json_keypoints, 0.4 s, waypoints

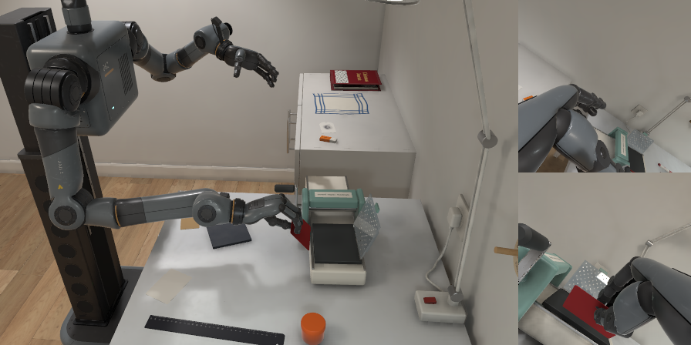R 625 -253 871, 70 8 -71, 71 7 70, 0, tips 17 38 122, 24 52 124, 6 51 123, -13 50 120. L 495 123 1122, 34 -88 -34, -89 -41 18, 96, tips 17 13 122, 29 -106 124, 6 -107 125, -18 -107 121. Camera 642 -1145 1574, -10 84 -53, 99 10 -2
{"right": {"points": [541.1, -262.4, 955.8, 617.9, -253.4, 863.5, 632.1, -251.9, 877.6], "thumb": [17.3, 37.6, 122.2], "index": [23.9, 51.5, 123.7], "middle": [5.6, 51.2, 123.5], "ring": [-12.8, 49.6, 120.3]}, "left": {"points": [454.2, 228.3, 1163.5, 442.7, 99.1, 1132.7, 546.5, 146.8, 1112.3], "thumb": [16.8, 12.6, 122.0], "index": [29.1, -105.9, 123.5], "middle": [5.6, -106.9, 124.6], "ring": [-18.0, -107.0, 121.0]}}

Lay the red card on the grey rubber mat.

{"right": {"points": [514.5, -258.3, 956.5, 591.4, -249.3, 864.3, 605.6, -247.8, 878.4], "thumb": [17.9, 42.7, 120.5], "index": [24.0, 46.3, 121.7], "middle": [5.6, 50.0, 122.9], "ring": [-13.1, 47.8, 120.3]}, "left": {"points": [454.0, 228.2, 1163.6, 442.5, 99.0, 1132.8, 546.2, 146.8, 1112.4]}}
